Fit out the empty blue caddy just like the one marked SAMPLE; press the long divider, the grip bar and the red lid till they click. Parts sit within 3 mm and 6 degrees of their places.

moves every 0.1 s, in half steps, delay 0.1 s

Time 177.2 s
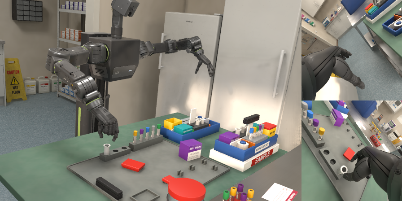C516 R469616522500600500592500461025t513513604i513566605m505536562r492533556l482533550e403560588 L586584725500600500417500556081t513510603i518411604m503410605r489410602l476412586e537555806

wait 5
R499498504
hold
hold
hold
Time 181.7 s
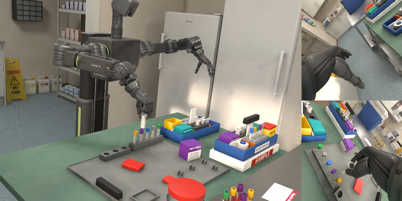C516 R506603555501600500595499469007t513526604i513553605m506538553r491535548l482535543e413553586 L586584725500600500417500556081t513510603i518411604m503410605r489410602l476412586e537555806

R612502602499490498500e588474493
R610502601499490498500
R610502601499492498500
R610502601499492498500
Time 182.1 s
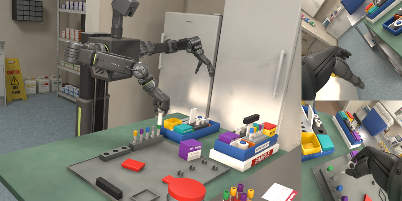C516 R523603570501600500596499474007t513526604i513553605m506538553r491535548l482535543e426549585 L586584725500600500417500556081t513510603i518411604m503410605r489410602l476412586e537555806

R610504601501492498500e607486510
R611504600501492498500e611486517
R611504600501492498500t502512496r500501499e611488523
R609504599499492496500e613492529
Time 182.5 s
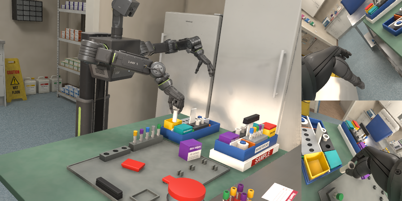C516 R538604584502600500597498477007t513526604i513553605m506538553r491535547l482535543e438548586 L586584725500600500417500556081t513510603i518411604m503410605r489410602l476412586e537555806

R604506596499492496500e610498534
R593514587e603504536
R578524573499494498500
R553538551
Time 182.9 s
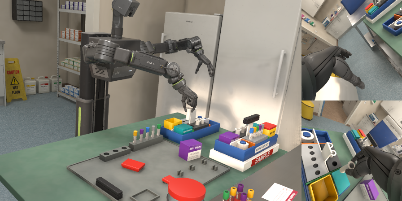C516 R554606598503600500598497481007t513526604i513553605m506538553r491536547l482535543e454547591 L586584725500600500417500556081t513510603i518411604m503410605r489410602l476412586e537555806

R529544529
R512536513
hold
R498508501
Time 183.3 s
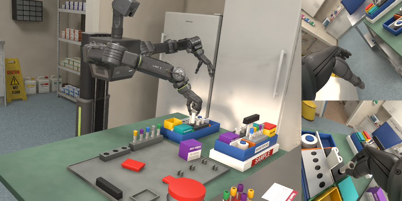C516 R559612603503600500598497482007t513526604i513553605m506538553r491536547l482535543e462550594 L586584725500600500417500556081t513510603i518411604m503410605r489410602l476412586e537555806

hold
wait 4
R496498499
R495498497
hold
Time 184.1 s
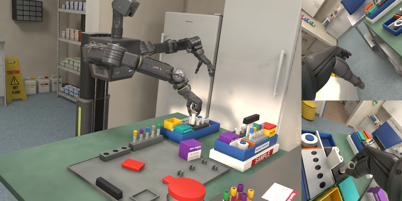C516 R559612603503600500598497482007t513526604i513553605m506538553r491536547l482535543e463550594 L586584725500600500417500556081t513510603i518411604m503410605r489410602l476412586e537555806

hold
hold
R496504499498500499500
R496510499
R496516499
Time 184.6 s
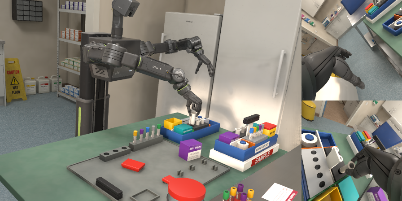C516 R559612602503600499598497482007t513526604i513553605m506538553r491536547l482535543e462550594 L586584725500600500417500556081t513510603i518411604m503410605r489410602l476412586e537555806

R496520499498500499500
R498526501
R496532501
R498536501
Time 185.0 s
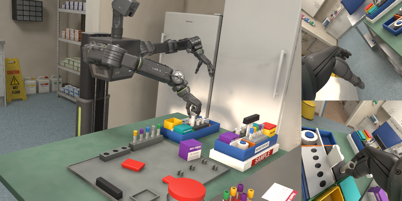C516 R559616602504600498598496482007t513526604i513553605m506538553r491536547l482535543e463552594 L586584725500600500417500556081t513510603i518411604m503410605r489410602l476412586e537555806

R496536501e509516503
R496532501e509514503
R496526501t501509498i501491498e505510503
R496516501t500503499i500497499
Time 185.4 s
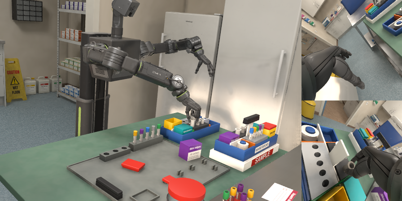C516 R559621603504600498598496482007t513526604i513553605m506538553r491536547l482535543e464554594 L586584725500600500417500556081t513510603i518411604m503410605r489410602l476412586e537555806

R496510501t500499500i500501500
Rt500499500
Rt500498500i500502500
Rt500498500i500502500
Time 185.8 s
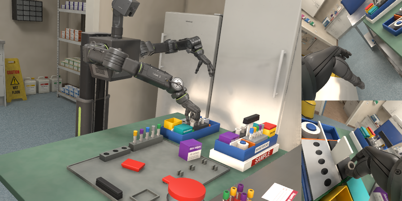C516 R559623603504600498598496482009t513524604i513555606m506538553r491536547l482535543e464555595 L586584725500600500417500556081t513510603i518411604m503410605r489410602l476412586e537555806

Rt500494500i500505500m500500501r500499501l500500501
Rt500493500i500507500m500499505r500498503l501498502
Rm500500505r500499505l500498504
Rm500500505l500499503
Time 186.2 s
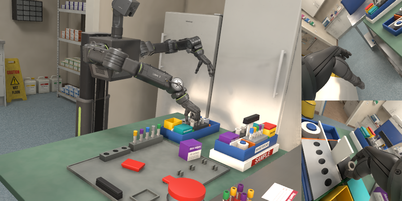C516 R559623603504600498598496482016t513519604i513559606m506537555r492535548l482534544e464555595 L586584725500600500417500556081t513510603i518411604m503410605r489410602l476412586e537555806

Rm500500505r500500502
R498494499t500501500i500499500r500500502l500500501
R498474499t500501500l500500501
R495448497r500500502l500500501
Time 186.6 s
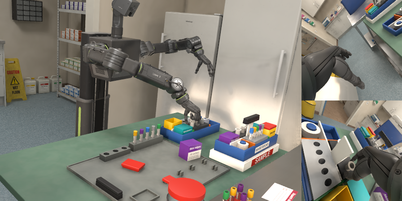C516 R559623603504600498598496482020t513517604i513562606m506537561r492534552l482533547e464555595 L586584725500600500417500556081t513510603i518411604m503410605r489410602l476412586e537555806

R482422489500502500500r500500502l501500501
R462410476500504500500l501500501
R434424455501508502500r500500502l500500501e430458475
R411448439502510501500r500500501l500500502e414470469
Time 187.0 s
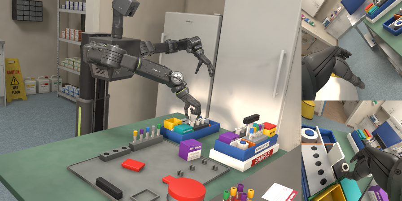C516 R557614601504600498598496482019t513518604i513561606m506537562r492534554l482533548e461551593 L586584725500600500417500556081t513510603i518411604m503410605r489410602l476412586e537555806

R395474427503514503500e403484469
R387492421503514503500e395496471
R386500419503516503500e394504475
R386504419501516504500e396508481
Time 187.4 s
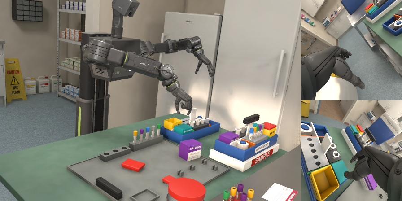C516 R541608590503600499597497475019t513518604i513561606m506537562r492534555l482533550e442547587 L586584725500600500417500556081t513510603i518411604m503410605r489410602l476412586e537555806

R389506421501516504500e400512486
R392506426501514504500e403514491
R400504432503512503500e415514496
R413504440502512501500
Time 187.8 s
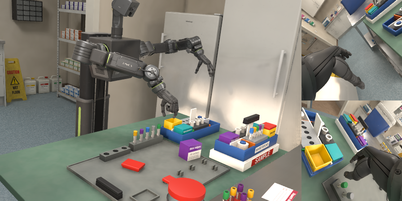C516 R527608579502600499595498468019t513518604i513561606m506537562r492534555l482533550e430549586 L586584725500600500417500556081t513510603i518411604m503410605r489410602l476412586e537555806

R429504450501510502500
R445502462501508502500
R463500475
hold
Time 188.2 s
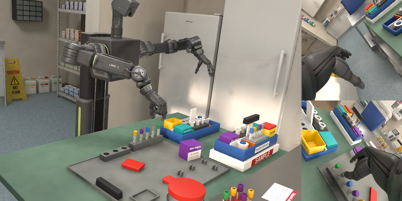C516 R515609570501600500593499462019t513518604i513561606m506537562r492534555l482533550e419551585 L586584725500600500417500556081t513510603i518411604m503410605r489410602l476412586e537555806

hold
R496498499
hold
hold
R497516503
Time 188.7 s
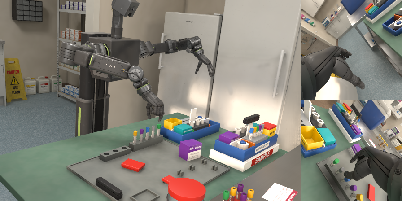C516 R512609569500600500592500461019t513518604i513561606m506537562r492534555l482533550e417551586 L586584725500600500417500556081t513510603i518411604m503410605r489410602l476412586e537555806

R495534506500502500500
R495548506
R497550505t500502500i500497500
R499542502t500504500i500495500
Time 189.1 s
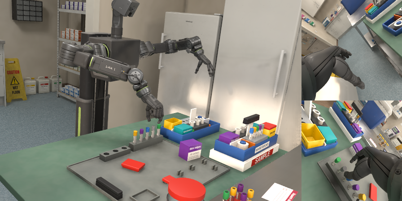C516 R512613569500600500592500461019t513518604i513561606m506537562r492534555l482533550e417552585 L586584725500600500417500556081t513510603i518411604m503410605r489410602l476412586e537555806

R498532501t500504500i500495500
R498520501t500504500i500495500
Rt500504500i500495500
Rt500504500i500494500
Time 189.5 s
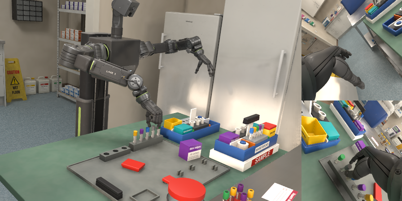C516 R512619569500600500592500461012t513522604i513556606m506537562r492534555l482533550e418554585 L586584725500600500417500556081t513510603i518411604m503410605r489410602l476412586e537555806

Rt499504500i500494500
Rt499504500i500494500
Rt500501500i500497499
Rt501506498i501493497m500500499r500500499l500500499
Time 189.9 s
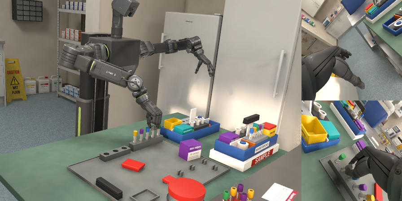C516 R512619569500600500592500461006t512525605i513551606m506537562r492534555l482533550e419554585 L586584725500600500417500556081t513510603i518411604m503410605r489410602l476412586e537555806

Rt502511496i502489495m500500497r500500497l501500498
Rt502513496i502489496
Rm500500497l501500498
Rm500500497r500500498l501500498
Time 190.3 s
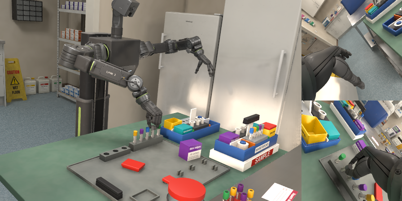C516 R512619569500600500592500461005t513526604i513549605m506537560r492534553l482533548e419554585 L586584725500600500417500556081t513510603i518411604m503410605r489410602l476412586e537555806

Rt501512497i502489496r500500498
Rm500500497r500500498l500500498
hold
Rm500500498r500500498l500500498
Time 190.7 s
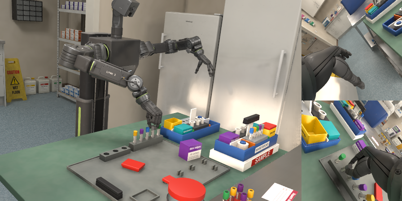C516 R512619569500600500592500461005t513526604i514550605m506537556r492534551l483533546e419554585 L586584725500600500417500556081t513510603i518411604m503410605r489410602l476412586e537555806

R499498502m500500498r500500498
hold
hold
R499474502m500501499r500501499l500501499
R498446501e492482502
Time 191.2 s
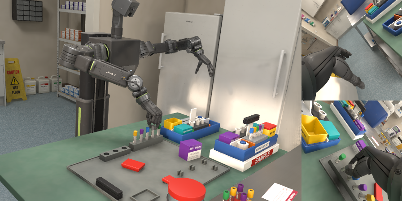C516 R512619569500600500592500461005t513526604i514550605m506537553r492534549l482533544e418554585 L586584725500600500417500556081t513510603i518411604m503410605r489410602l476412586e537555806

R498412501e487472504
R499388502e489464505
R502370508500498500500r499501499l500501499e493460506
R508366514500496500500
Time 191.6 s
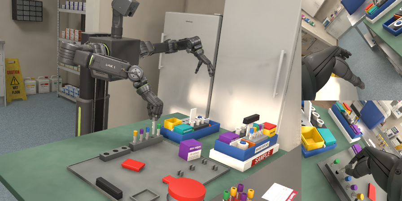C516 R512607569500600500592500461005t513526604i514550605m506538553r492535548l482534544e417551586 L586584725500600500417500556081t513510603i518411604m503410605r489410602l476412586e537555806

R525382536500488500500
R545406560500480500500
R565444583498472501500
R577476598498468501500e571472502
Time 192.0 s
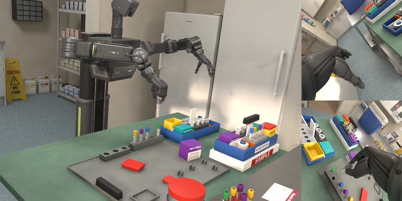C516 R517589575500600500594500466005t513526604i514550605m506538553r491535547l482535543e418545586 L586584725500600500417500556081t513510603i518411604m503410605r489410602l476412586e537555806

R582504607500464500500e580478503
R585516610500464500500
R583522611502464499500
R583526611500464500500
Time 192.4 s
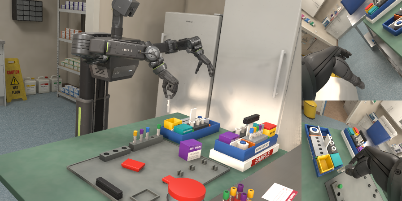C516 R531590592500600499599500486005t513526604i514550605m506538553r491535547l482535543e433541587 L586584725500600500417500556081t513510603i518411604m503410605r489410602l476412586e537555806

R582530605502464499500e596504515
R575538599500466500500e593506518
R561550580501472498500e578514516
R543562560499480498500
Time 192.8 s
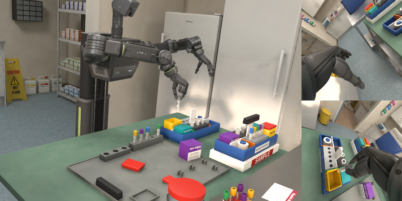C516 R542594606499600499600501503005t513526604i514550605m506538553r491535547l482535543e444541589 L586584725500600500417500556081t513510603i518411604m503410605r489410602l476412586e537555806

R524564537
R510558518
R502540508
Rt502512496r500501499
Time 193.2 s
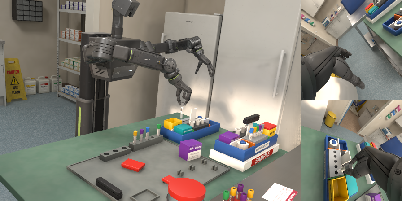C516 R546603612500600499600500509005t513526604i514550605m506538553r491535547l482535543e452544591 L586584725500600500417500556081t513510603i518411604m503410605r489410602l476412586e537555806

hold
hold
hold
hold
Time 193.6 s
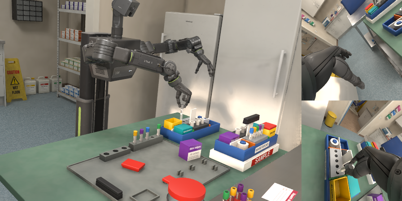C516 R547605612500600499600500509005t514526604i514550605m506538553r491536547l482535543e452546591 L586584725500600500417500556081t513510603i518411604m503410605r489410602l476412586e537555806

R497502497499500502500
R497506497
R497512497497498503500
R498518499
R498528499
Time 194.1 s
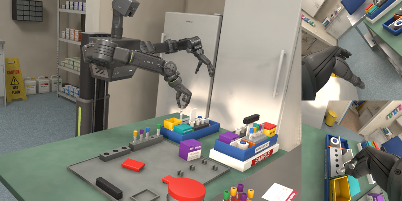C516 R546606612499600499600501509005t514526604i514550605m506538553r491536547l482535543e453546591 L586584725500600500417500556081t513510603i518411604m503410605r489410602l476412586e537555806

R498536499500500500500
R498536501
R498532501t501509497i501492497
R498522501t500503499i500497499
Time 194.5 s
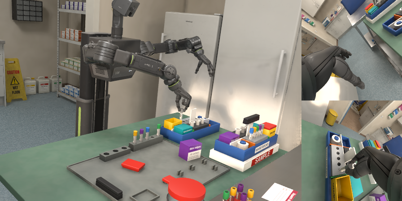C516 R547611612498600498599502510005t514526604i514550605m506538553r491536547l482535543e454548591 L586584725500600500417500556081t513510603i518411604m503410605r489410602l476412586e537555806

R498512501t500499500i500501500
Rt500499500i500501500
R498502501t500498500i500501500
Rt500498500i500502500
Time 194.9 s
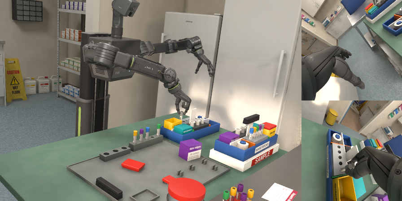C516 R547614612498600498599502510008t514525604i513552606m506538553r491536547l482535543e454550591 L586584725500600500417500556081t513510603i518411604m503410605r489410602l476412586e537555806

Rt500496500i500503500
Rt500497500i500504500m500500502r500500501l500500501
Rt500499500m500499505r500499503l500499503
Ri499502500m500498506r500498506
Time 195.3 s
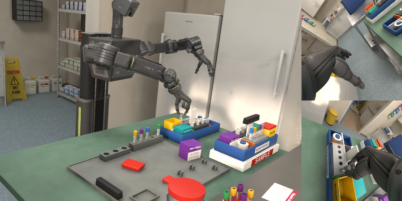C516 R547614612498600498599502510013t513521604i513555605m506538554r491536547l482535543e454550591 L586584725500600500417500556081t513510603i518411604m503410605r489410602l476412586e537555806

Rt499500500m500499506r500499504l501498504
Rl500500503
Rr500500502
R495486497t500496500i500505500m499500502l500500501
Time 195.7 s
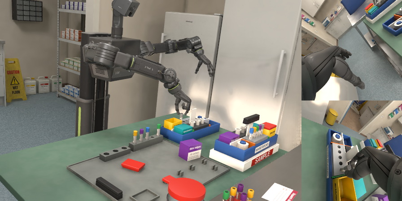C516 R547614612498600498599502510013t513521604i513557605m506537561r491534552l482533547e454550591 L586584725500600500417500556081t513510603i518411604m503410605r489410602l476412586e537555806

R489464491500502500500r500500502l500500501e489480499
R475448472500508500500r500500502e469476493
R450450444500514500500i500501500l501500501e439476485
R425466416502522499500e414488478
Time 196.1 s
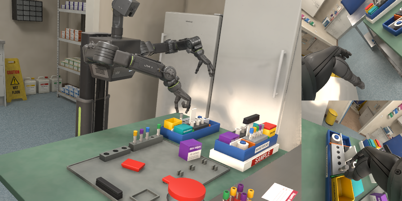C516 R546610611498600498600502509018t513518604i513561606m505536562r491534554l481534549e453548590 L586584725500600500417500556081t513510603i518411604m503410605r489410602l476412586e537555806

R408484396501526498500e399502476
R401496386501530498500l500499501e389508479
R398504382502530499500e393516484
R398506382502530499500e399516491
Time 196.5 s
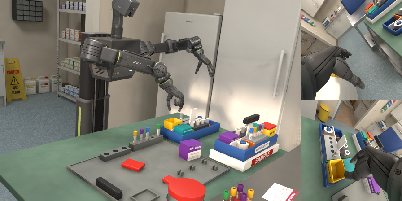C516 R532607594500600499600500494019t513518604i513561606m505536562r491534555l482533550e434547586 L586584725500600500417500556081t513510603i518411604m503410605r489410602l476412586e537555806

R398508382500530500500
R398508382500530500500
R399508384500530500500
R403508391500530500500
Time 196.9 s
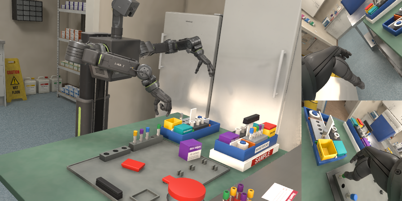C516 R517608576500600500598500479019t513517604i513561606m505536562r491534555l482533550e419551586 L586584725500600500417500556081t513510603i518411604m503410605r489410602l476412586e537555806

R412506401500526500500
R424506414500524500500
R438504431500518500500
R453504449500514500500
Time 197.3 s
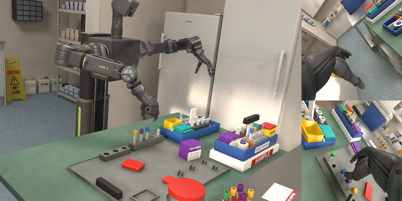C516 R506609563500600500594500467019t513517604i513561606m505536562r491534555l482533550e411553586 L586584725500600500417500556081t513510603i518411604m503410605r489410602l476412586e537555806

R472500469
R485500486
hold
hold
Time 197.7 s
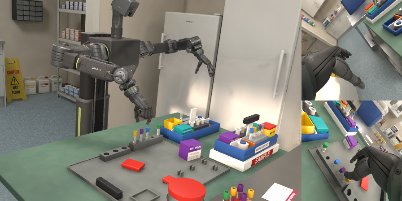C516 R500609556500600500592500461019t513517604i513561606m505536562r491534555l482533550e408555587 L586584725500600500417500556081t513510603i518411604m503410605r489410602l476412586e537555806

hold
R499516502
R499532502e510502497
R499546502498502501500e511504497
R499550502t500502500i500497500e511504497
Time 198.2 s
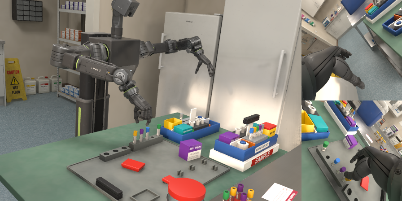C516 R500612556500600500592500461019t513517604i513561606m505536562r491534555l482533550e408555587 L586584725500600500417500556081t513510603i518411604m503410605r489410602l476412586e537555806

R499542502t500504500i500494500e510506497
R499532502t500504500e510506497
R499520502t500504501i500494500e506504498
Rt500503501i500494500e504498501
